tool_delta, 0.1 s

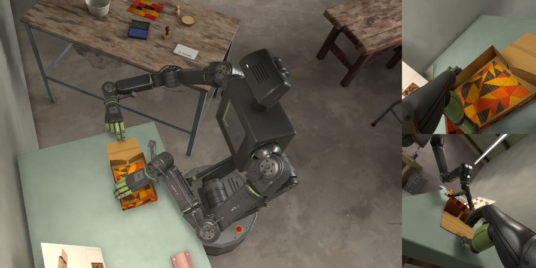R -159 1344 818, 18 73 -66, 18 -68 -71, 30, tips 15 25 124, 24 70 126, 6 71 126, -10 40 66, -22 39 60. L -66 1339 585, 4 100 1, 95 -4 30, 96, tips 15 37 105, 21 -130 107, 4 -130 108, -13 -131 105, -31 -125 84. Base. Camera 1371, 13 83 54, 99 -15 0

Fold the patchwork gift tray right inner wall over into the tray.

R500505503500501499503t500497501i500501500m500500501r500500500l500500500 L499500511502499500500t500494505i500505504m500500501r500500500l500500500 B500500500
